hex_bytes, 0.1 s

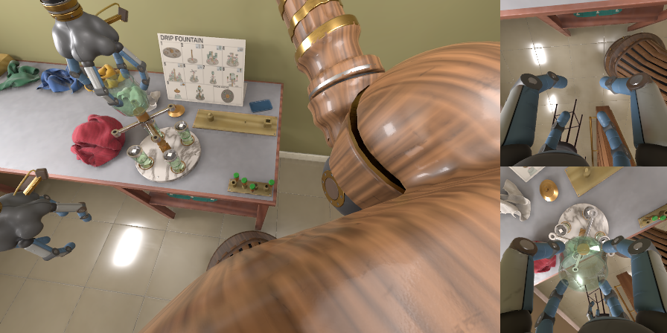R -381 379 468, 1 100 0, 14 0 -99, 102, tips 0 -60 179, 61 0 179, 0 61 178, -61 0 179. L -532 559 91, 0 100 0, 83 0 55, 90, tips 0 55 179, 55 0 179, 0 -55 179, -55 0 179. Base. Camera 1608, 0 88 47, 100 0 0

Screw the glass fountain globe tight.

80080080080180259D7B48008008008008008008008008008008008008008008008008008008A6800800800800800800800800800800800800800800800
